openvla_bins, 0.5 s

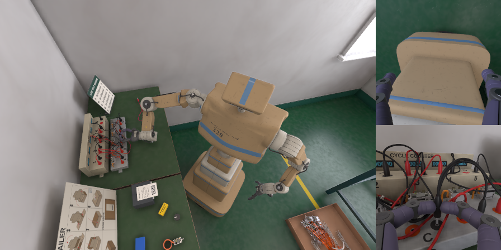R -483 69 1222, -100 -4 4, 6 -79 61, 5, tips 0 -11 129, 0 10 130. L 514 514 1369, -14 39 91, -51 76 -40, 126, tips 0 75 146, 0 -74 147. Base. Camera 1890, 2 -61 -80

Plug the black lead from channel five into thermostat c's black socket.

126 131 132 128 128 128 0 128 128 128 128 128 128 128 128 128 128 128 128 255 128 128 128 128 128 128 128 128 128
